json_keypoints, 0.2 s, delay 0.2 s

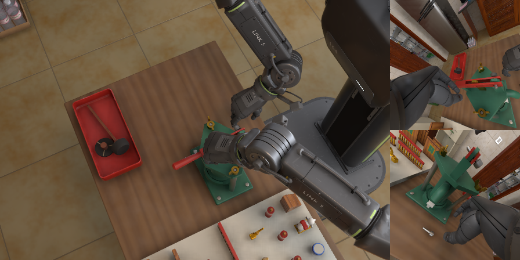R 375 -30 110, 0 0 -100, 100 -3 0, 25, tips 12 13 105, 12 66 105, 5 37 62, -8 34 55, -18 33 50. L 496 70 254, -1 1 -100, -62 79 1, 0, tips 13 -31 105, 14 -47 105, 5 -37 62, -8 -34 55, -18 -33 50. Base. Camera 664 347 1148, -14 -36 -92, -90 43 -3
{"right": {"points": [374.6, -29.5, 229.9, 352.1, -29.3, 109.9, 397.4, -30.6, 109.9], "thumb": [12.5, 13.1, 104.6], "index": [12.2, 65.5, 105.3], "middle": [5.0, 36.6, 62.3], "ring": [-8.1, 33.9, 55.3], "little": [-18.2, 33.0, 49.9]}, "left": {"points": [497.0, 69.8, 374.3, 490.2, 78.3, 254.4, 502.5, 62.5, 254.2], "thumb": [12.7, -31.2, 104.7], "index": [13.6, -47.0, 105.2], "middle": [5.5, -37.0, 62.0], "ring": [-8.2, -33.6, 55.4], "little": [-18.3, -32.7, 50.3]}, "base": [0.0, 0.0, 0.000]}

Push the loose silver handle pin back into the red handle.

{"right": {"points": [366.3, -27.6, 164.4, 343.8, -26.7, 44.4, 388.9, -29.0, 44.4], "thumb": [12.5, 13.2, 104.6], "index": [12.3, 65.9, 105.3], "middle": [4.8, 37.0, 62.3], "ring": [-8.2, 33.9, 55.0], "little": [-18.0, 33.0, 49.7]}, "left": {"points": [546.6, 52.2, 385.4, 544.0, 61.7, 265.3, 550.1, 42.7, 265.4], "thumb": [12.5, -31.3, 104.7], "index": [13.4, -47.2, 105.5], "middle": [5.5, -36.8, 61.6], "ring": [-8.2, -33.5, 55.3], "little": [-17.4, -32.7, 49.9]}, "base": [0.1, -0.1, 0.000]}
